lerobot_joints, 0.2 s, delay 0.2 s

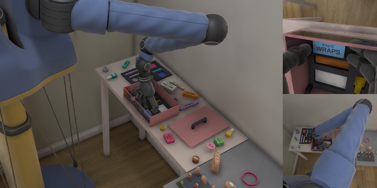R joints 82 35 -130 118 -69 -27 91, 489 -284 48, -3 -26 -96, 12 96 -27, 70, tips 0 -47 176, 15 46 178, -15 46 178. Torso joints 929. Camera -453 -1245 1325, 51 56 -65, 76 -65 4
{"j1.pos": 81.7, "j2.pos": 35.2, "j3.pos": -130.1, "j4.pos": 117.9, "j5.pos": -68.6, "j6.pos": -26.6, "j7.pos": 91.0, "grip.pos": 46, "thumb_x.pos": 0.0, "thumb_y.pos": -47.1, "thumb_z.pos": 176.4, "index_x.pos": 15.2, "index_y.pos": 45.6, "index_z.pos": 178.0, "middle_x.pos": -15.2, "middle_y.pos": 45.8, "middle_z.pos": 177.9, "t1.pos": 929.3}

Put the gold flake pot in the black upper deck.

{"j1.pos": 84.8, "j2.pos": 35.9, "j3.pos": -129.5, "j4.pos": 121.4, "j5.pos": -71.0, "j6.pos": -24.8, "j7.pos": 93.3, "grip.pos": 47, "thumb_x.pos": 0.0, "thumb_y.pos": -47.3, "thumb_z.pos": 176.5, "index_x.pos": 15.2, "index_y.pos": 46.5, "index_z.pos": 178.0, "middle_x.pos": -15.2, "middle_y.pos": 46.7, "middle_z.pos": 178.0, "t1.pos": 929.5}
